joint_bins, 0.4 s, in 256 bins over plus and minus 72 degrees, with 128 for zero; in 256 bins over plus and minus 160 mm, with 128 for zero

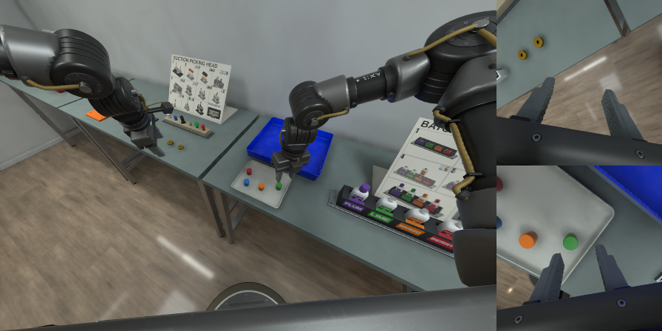R joints 112 21 -119 113 -63 8 -14, 491 -164 78, 5 0 -100, 24 -97 1, 42. L joints 127 32 -126 110 -60 4 -94, 576 261 183, 35 0 -94, -92 -20 -34, 62. Torso joints 701. Base. Camera 129 -5 546, 67 -5 -74, -7 -100 0

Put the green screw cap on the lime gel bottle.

124 123 126 121 130 131 100 97 128 128 128 128 128 128 128 143 128 128 128 128
